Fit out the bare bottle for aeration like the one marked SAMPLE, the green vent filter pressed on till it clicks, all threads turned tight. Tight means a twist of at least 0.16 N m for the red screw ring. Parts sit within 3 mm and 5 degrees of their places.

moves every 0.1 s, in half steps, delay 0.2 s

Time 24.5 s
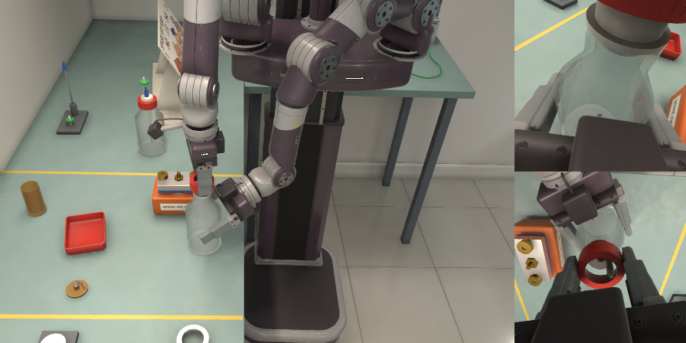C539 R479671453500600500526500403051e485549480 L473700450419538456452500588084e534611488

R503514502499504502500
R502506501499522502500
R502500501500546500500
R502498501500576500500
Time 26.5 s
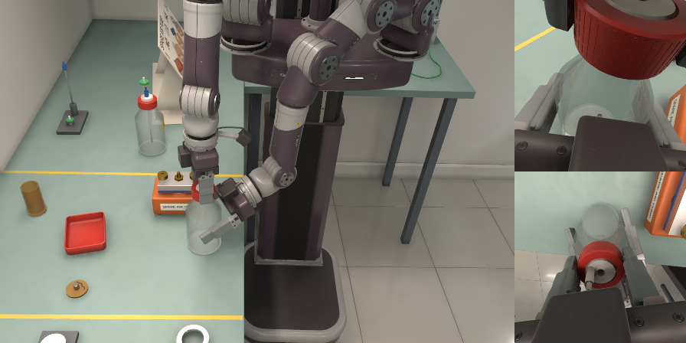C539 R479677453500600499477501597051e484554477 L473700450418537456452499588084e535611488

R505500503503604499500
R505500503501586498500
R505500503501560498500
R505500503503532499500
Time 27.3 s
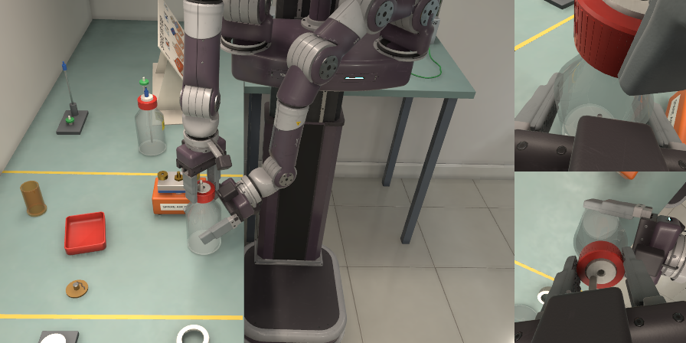C539 R479677453499600499570501571051e484554477 L473700450418538456452499588084e535611488

hold
hold
hold
R502498501500500500500
hold
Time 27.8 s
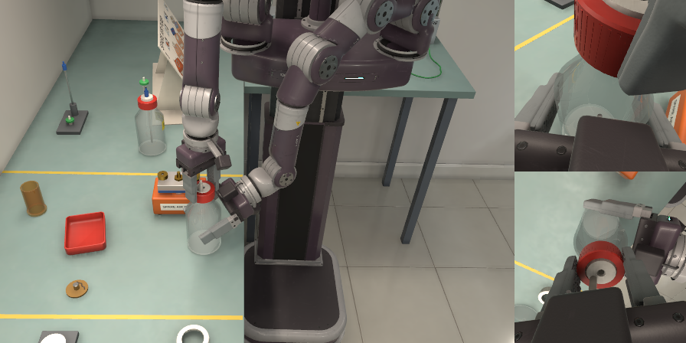C539 R479677453499600499571501571051e484554477 L473700450418538456452499588084e535611488

hold
hold
R503498502500500500514
L501498503
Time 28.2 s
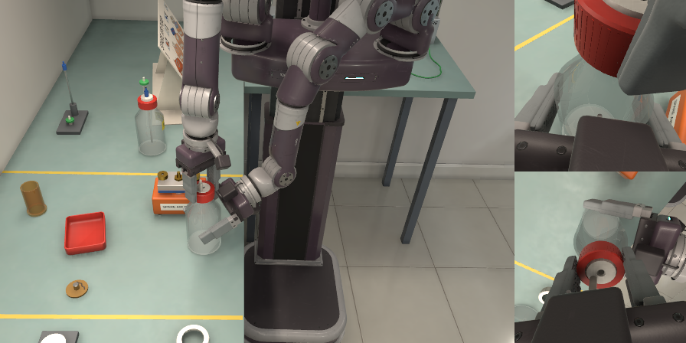C539 R479677453499600499571501571051e484554477 L473700450419538456452499588084e535611488

hold
hold
R502498501500492500500
R503498502503472499500
R505498503503448499500
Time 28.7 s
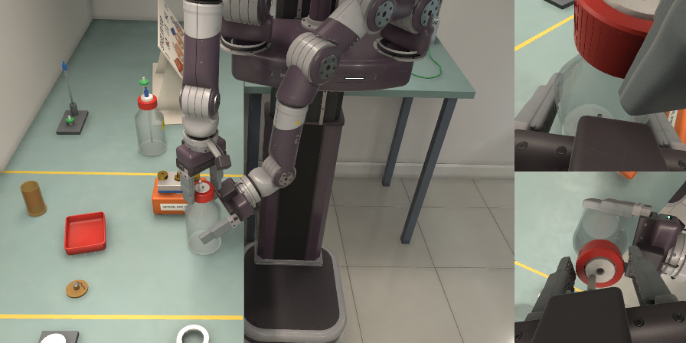C539 R479677453499600499571501570065e484554477 L473700450419538456452500588084e534611488

R503498502501420498500
R502498501500402500500
R502498501500392500500
R502498501500392500500
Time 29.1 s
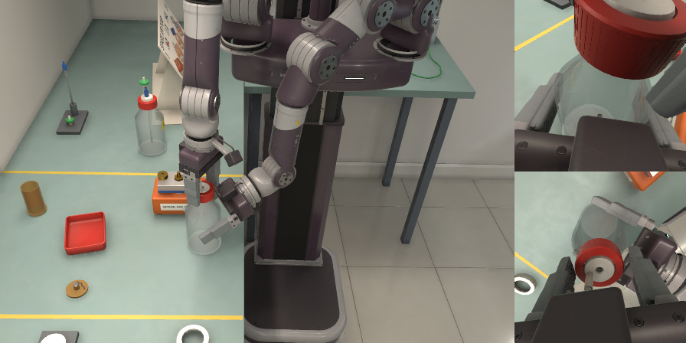C539 R479677453500600500539500592065e484554477 L473700450419538456452500588084e534611488

R501498503500392500500
R502498504500394500500
R503498502501394498500
R502498501501392498500
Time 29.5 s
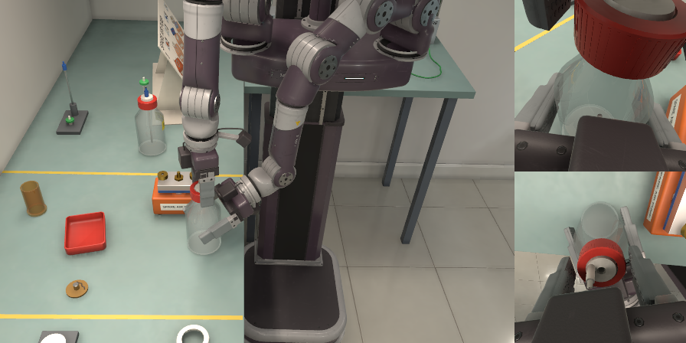C539 R479677453500600500458500591065e484554477 L473700450419538456452500588084e534611488

R501498503500390500500
R501498503500392500500
R503498502500392500500
R502498501500390500500
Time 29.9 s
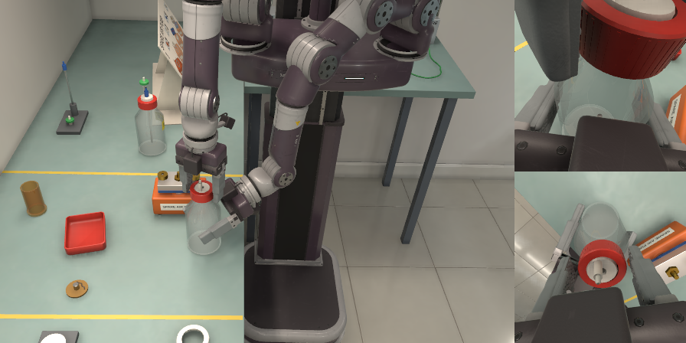C539 R479677453500600500405500530065e484554477 L473700450419538456452500588084e534611488

R501498503500392500500
R501498503500392500500
R503498502500390500500
R503498502500392500500
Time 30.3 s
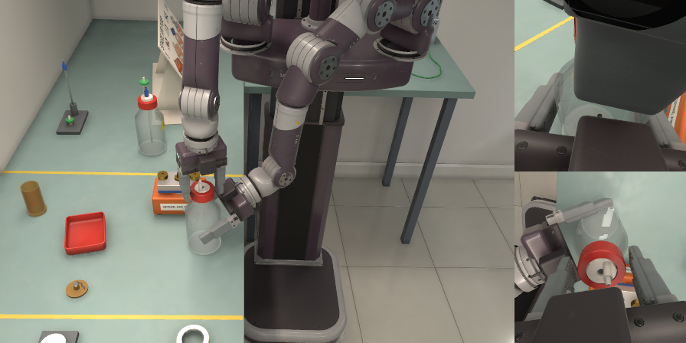C539 R479677453500600500413500450065e484554476 L473700450419538456452500588084e534611488

R501498503500392500500
R501498503500398500500
R502498501500418500500
R503498502500442500500
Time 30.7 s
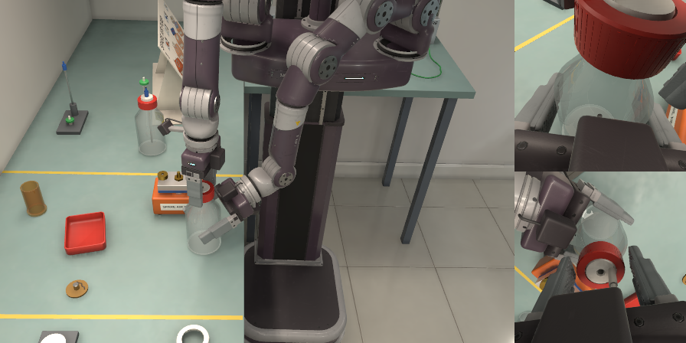C539 R479677453500600500489500401065e484554476 L473700450419538456452500588084e534611488

R503498502500472500500
hold
hold
R501498503500500500460
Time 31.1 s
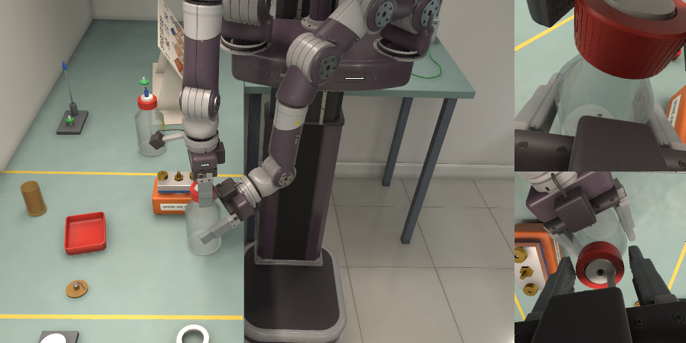C539 R479677453500600500525500403065e484554476 L473700450419538456452500588084e534611488

R501498503500500500460
R502498501498500499460
R502498501498500499490
R502498501500506500490
